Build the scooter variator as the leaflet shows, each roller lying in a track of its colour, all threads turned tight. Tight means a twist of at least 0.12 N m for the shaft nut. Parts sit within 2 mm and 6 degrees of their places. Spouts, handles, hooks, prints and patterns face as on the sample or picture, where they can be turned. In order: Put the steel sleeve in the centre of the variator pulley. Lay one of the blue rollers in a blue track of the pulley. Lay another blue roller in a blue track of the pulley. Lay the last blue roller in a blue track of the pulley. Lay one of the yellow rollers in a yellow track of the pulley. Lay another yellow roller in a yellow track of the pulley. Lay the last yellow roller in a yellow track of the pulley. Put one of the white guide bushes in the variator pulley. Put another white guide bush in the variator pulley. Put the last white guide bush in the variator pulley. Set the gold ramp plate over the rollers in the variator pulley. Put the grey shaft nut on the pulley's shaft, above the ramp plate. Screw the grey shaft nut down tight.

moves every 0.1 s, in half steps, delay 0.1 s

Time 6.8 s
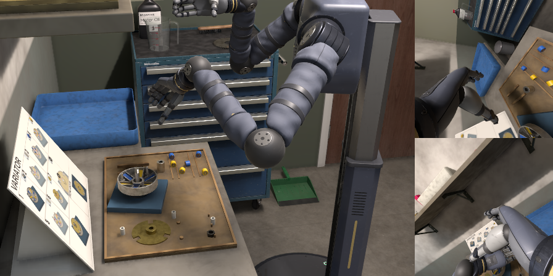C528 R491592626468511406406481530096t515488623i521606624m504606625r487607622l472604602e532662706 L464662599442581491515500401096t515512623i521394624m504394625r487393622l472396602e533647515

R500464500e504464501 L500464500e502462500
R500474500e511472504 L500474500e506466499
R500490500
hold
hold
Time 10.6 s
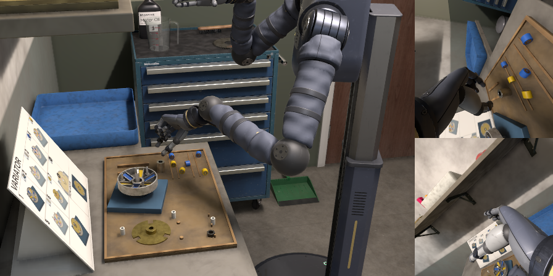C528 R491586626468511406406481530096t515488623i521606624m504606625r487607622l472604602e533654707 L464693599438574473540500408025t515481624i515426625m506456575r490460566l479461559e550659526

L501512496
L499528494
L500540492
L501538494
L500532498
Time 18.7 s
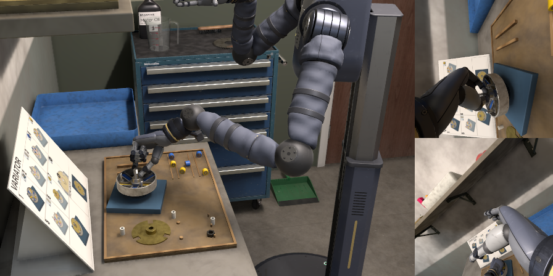C528 R492586626468511406407481530096t515488623i521606624m504606625r487607622l472604602e533654707 L451692561462573443584501445000t516461622i517446623m507455562r490457556l478459551e552660526

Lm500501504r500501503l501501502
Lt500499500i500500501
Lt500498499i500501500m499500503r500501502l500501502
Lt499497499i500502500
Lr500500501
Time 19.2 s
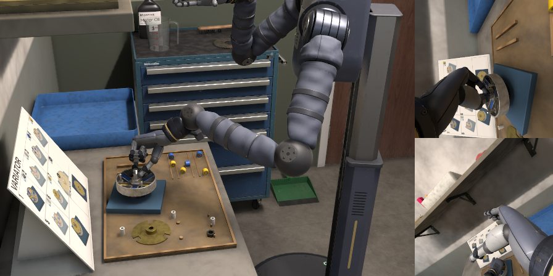C528 R491586626468511406406481530096t515488623i521606624m504606625r487607622l472604602e533654707 L451692561462573443584501445000t516462623i516445624m507456566r490458559l479460553e552660526

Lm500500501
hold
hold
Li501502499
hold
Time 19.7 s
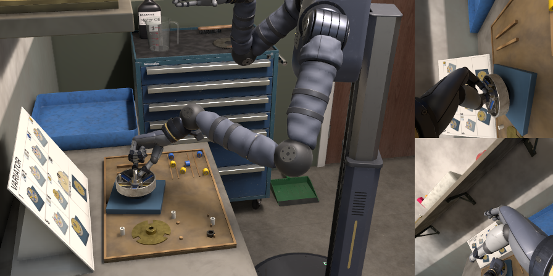C528 R491586626468511406406481530096t515488623i521606624m504606625r487607622l472604602e533654707 L451692561462573443584501445000t516461623i516446624m506456568r490459560l478460554e552660526

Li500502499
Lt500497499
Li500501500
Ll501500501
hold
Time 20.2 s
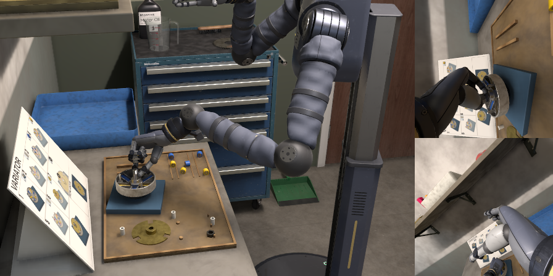C528 R491586626468511406406481530096t515488623i521606624m504606625r487607622l472604602e533654707 L451692561462573443584501445000t516461623i517447623m506456568r490459560l478460554e552660526

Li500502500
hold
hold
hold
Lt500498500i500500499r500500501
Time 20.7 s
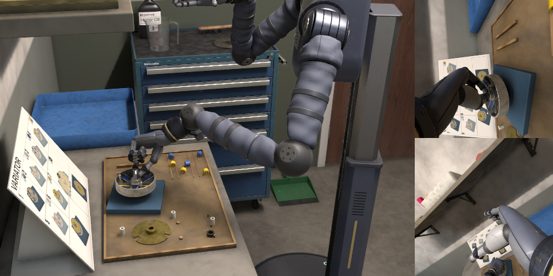C528 R491586626468511406406481530096t515488623i521606624m504606625r487607622l472604602e533654707 L451692561462573443584501445000t516461623i517448624m506456568r490458560l479460555e552660526

L500502498t499504501i499494501m500500502r500500502l500500502
Lt499512501i498487501m500501505r499500503l500501503
Lt499514502i498485502r499500503l500502503
L498502500t500510501i499485502m500501503r500500502l500501502
Li500493500m500500502r500500502l500500502
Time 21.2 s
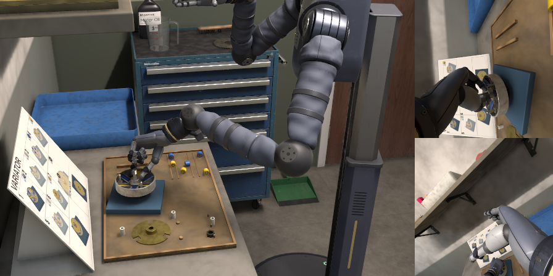C528 R491586626468511406406481530096t515488623i521606624m504606625r487607622l472604602e533654707 L451692560462573443584501445008t515470624i515437625m506457572r490459563l479461558e552660526

Lt500502500i500498500
Li500501500r500501501
Lr500501501
L500496500
L500486500
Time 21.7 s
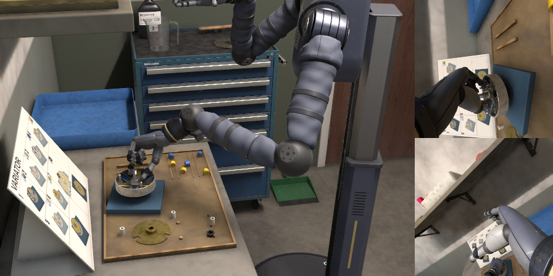C528 R491586626468511406406481530096t515488623i521606624m504606625r487607622l472604602e533654707 L451692560462573443584501445016t515475625i515431626m506457574r490460566l478461560e552660526

L500472500
L504462509500504498500
L511456527502510498500
L521466549505516497500
L528488571507524495500
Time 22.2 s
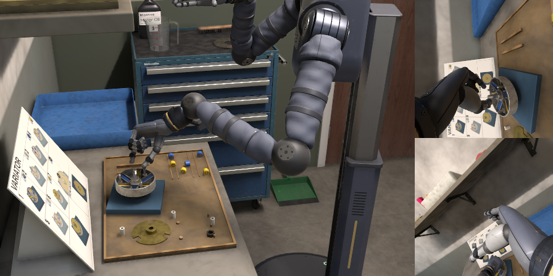C528 R491586626468511406406481530096t515488623i521606624m504606625r487607622l472604602e533654707 L452684565460574447581501441016t515475625i515431626m506457574r490460566l478461560e551658524

L532508582509530494500
L534518582509534494500
L534520582510538492500
L533522580510540492500
L529520577510538492500
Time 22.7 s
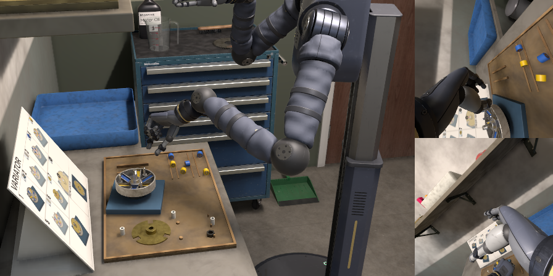C528 R491586626468511406406481530096t515488623i521606624m504606625r487607622l472604602e533654707 L461687588451581467558502419016t515475625i515431626m506457574r490460566l478461560e550659525

L529520579508538489500
L529522579508536489500
L529526577506532491500
L525530566506528493500
L518538551504520493500
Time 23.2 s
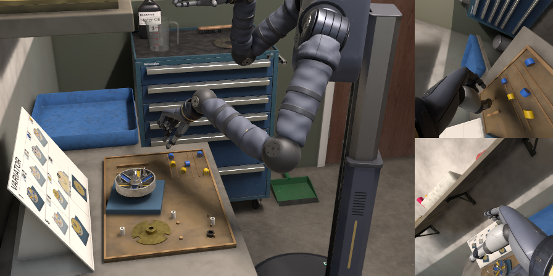C528 R491586626468511406406481530096t515488623i521606624m504606625r487607622l472604602e533654707 L469693610451586489529504404016t515475625i515431626m506457574r490460566l478461560e545659528

L514540533503514495500
L505534515
L502526502
L500516498
L500506500
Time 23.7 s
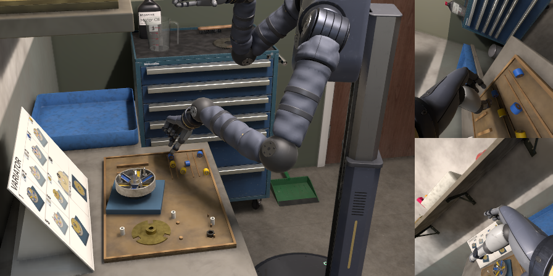C528 R491586626468511406406481530096t515488623i521606624m504606625r487607622l472604602e533654707 L471702616453588494521505402016t515475625i515431626m506457574r490460566l478461560e544660531

L500502500
hold
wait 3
Lt500497499i500503499
Lt501492498i501507498m500500499r500500499l501500499
L500504500t500498500i500502500m500499500r501500500l501500500
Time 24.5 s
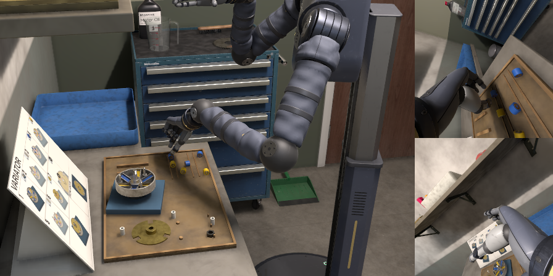C528 R491586626468511406406481530096t515488623i521606624m504606625r487607622l472604602e533654707 L471703616453588494521505402014t515474624i516433625m506457574r490460566l478461560e544660531

L500508500500502500500t500495499i500505499m500500499r500500499l500500499
L502514500t501491498i501509498m500500497r500500497l500500497
L500522500t499502501i499498501m500500501r500500501l500500501
L500524500500502500500t499506502l500500501
L500516500r500500502
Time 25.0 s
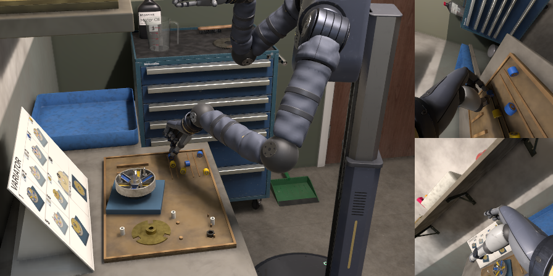C528 R491586626468511406406481530096t515488623i521606624m504606625r487607622l472604602e533654707 L471707616453588495520505402006t515468624i516437625m506457573r490460565l479461559e545661531

L500506500t500503500
hold
L500500500
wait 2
Lt500495500i500506500
hold
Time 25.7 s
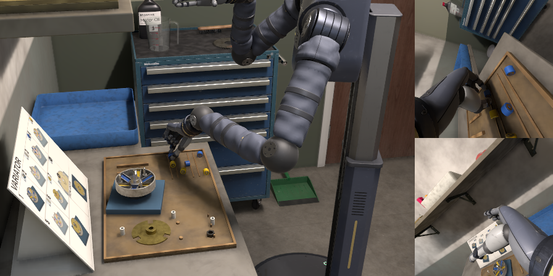C528 R491586626468511406406481530096t515488623i521606624m504606625r487607622l472604602e533654707 L471708616453588495519505402012t515473624i515434626m506456574r490460566l478461559e545661532

Lt500495500i501507499
Lt500496500i501507499
Lt500496500i501506500
Lt500499500i500501500
Lt501495498i501505498m500500498r500500499l501500499
